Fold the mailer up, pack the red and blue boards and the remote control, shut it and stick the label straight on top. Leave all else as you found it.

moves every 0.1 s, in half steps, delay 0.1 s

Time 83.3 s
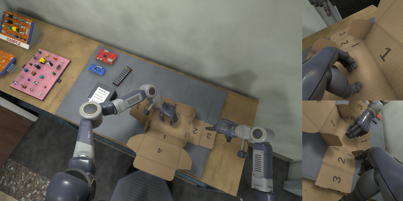C567 R580738307500600500415500552072t516488623i515606624m506544574r490540566l479539560e602703222 L520763330503596472405512530031t515476624i524430626m506431625r490460566l479461560e433695316

hold
hold
Lt493504501
hold
hold
hold
hold
Lt493505500
hold
hold
Lt493505500
hold
hold
hold
hold
hold
hold
hold
hold
hold
hold
hold
Lt492504501
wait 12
Lt492505501
Rt500499500i500501499
Rt500494498i501507497m499503510r500500504l500500501
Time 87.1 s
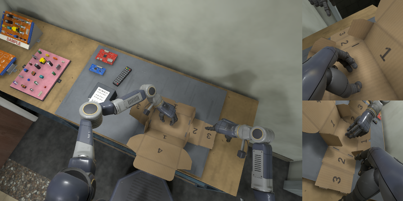C567 R580738307500600500415500552072t516488623i515606624m506544574r490540566l479539560e602703222 L520763330504596472405512530030t516476625i524430626m506431625r490460566l479461560e433695316

Rt498486493i503518490m498521531r498507526l500499512
Rt498482489i505523485m498561539r496539547l497516538
Rt498483487m499575525r498580536l493557541
Rt500490491i503510490m500566502r499582511l489584511 Lt493506500
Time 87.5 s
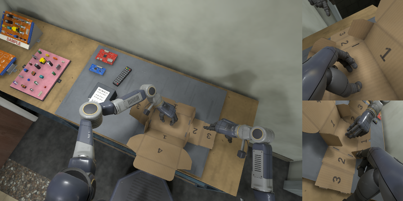C567 R580738307500600500415500552096t514472614i519623615m504580614r490559605l478543587e602703222 L520763330503596472405512530031t516476625i524430626m506431625r490460566l479461560e433695316

Rt501494494l493566491
Rr500520491l498534480
Rm500504498r500506497l500510490
R498502504499506506500l500505494
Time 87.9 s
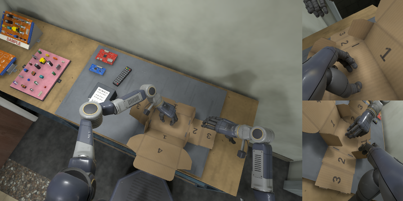C567 R580738307500600500415500552096t515464607i521630607m504629608r487629605l469622587e602703222 L520763330503596472405512530031t516476624i524430626m506431625r490460566l479461560e433695316

R491504509499516515500
R488506512498524521500
R485506513499528524500
R485506513499528526500 Lt493505500
